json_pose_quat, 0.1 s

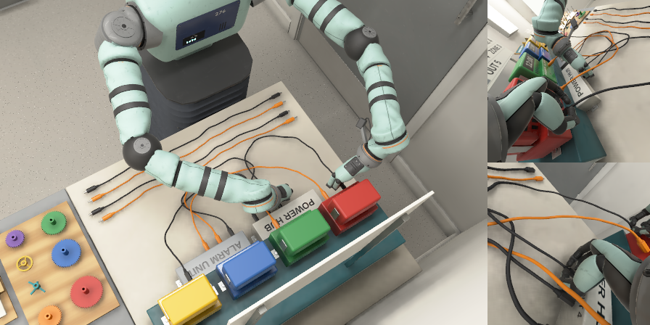R 577 -37 18, 1 -4 -100, 4 100 -4, 2, tips 15 29 90, 15 50 91, 6 36 59. L 634 102 120, 0 0 -100, -13 99 0, 2, tips 15 -28 90, 15 -50 91, 6 -37 60. Base. Camera 877 -435 1290, -32 27 -91, 51 86 8
{"right": {"position": [0.577, -0.037, 0.018], "rotation": [0.003, 0.019, 1.000, -0.022], "gripper": 0.002, "thumb": [0.015, 0.029, 0.090], "index": [0.015, 0.050, 0.091], "middle": [0.006, 0.036, 0.059]}, "left": {"position": [0.634, 0.102, 0.120], "rotation": [0.001, -0.063, 0.998, -0.001], "gripper": 0.002, "thumb": [0.015, -0.028, 0.090], "index": [0.015, -0.050, 0.091], "middle": [0.006, -0.037, 0.060]}, "base": [0.000, 0.000, 0.000]}

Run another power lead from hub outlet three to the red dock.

{"right": {"position": [0.573, -0.037, 0.026], "rotation": [0.002, 0.022, 1.000, -0.021], "gripper": 0.008, "thumb": [0.014, 0.025, 0.091], "index": [0.014, 0.055, 0.092], "middle": [0.005, 0.036, 0.061]}, "left": {"position": [0.629, 0.102, 0.126], "rotation": [0.000, -0.066, 0.998, -0.001], "gripper": 0.008, "thumb": [0.014, -0.024, 0.091], "index": [0.015, -0.054, 0.092], "middle": [0.005, -0.036, 0.062]}}
